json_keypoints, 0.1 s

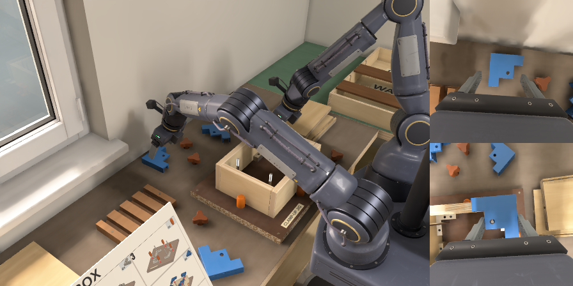R 453 -112 122, 41 0 -91, 0 -100 0, 69. L 731 134 63, 41 2 -91, 5 -100 0, 87. Base. Camera -67 907 908, 48 -64 -60, -80 -60 1
{"right": {"points": [404.5, -112.1, 231.6, 453.4, -67.8, 121.8, 453.6, -157.2, 122.2]}, "left": {"points": [681.6, 131.4, 173.0, 733.1, 79.9, 63.6, 728.1, 187.3, 63.4]}, "base": [0.0, 0.0, 0.000]}

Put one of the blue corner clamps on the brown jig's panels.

{"right": {"points": [404.5, -112.2, 226.8, 453.4, -75.3, 117.2, 453.7, -149.3, 117.4]}, "left": {"points": [681.8, 131.5, 172.8, 733.3, 80.0, 63.4, 728.3, 187.4, 63.2]}}
